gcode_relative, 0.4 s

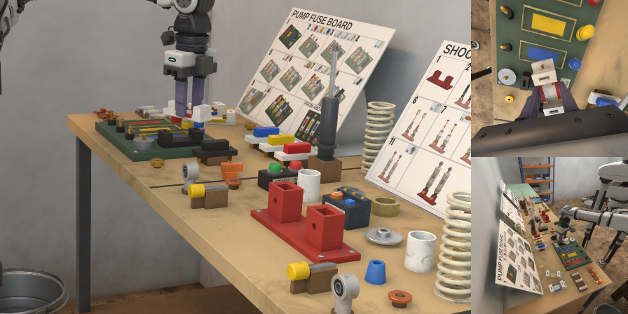R 588 -245 858, 1 1 -100, 99 -14 0, 35. Base. Camera -725 -1087 1208, 84 47 -28, 50 -87 6

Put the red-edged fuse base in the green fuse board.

G91 G1 X25.8 Y52.1 Z7.6 A0.0 B0.0 C21.2 S25.7
M100 (base) 0.0 -0.1 0.1
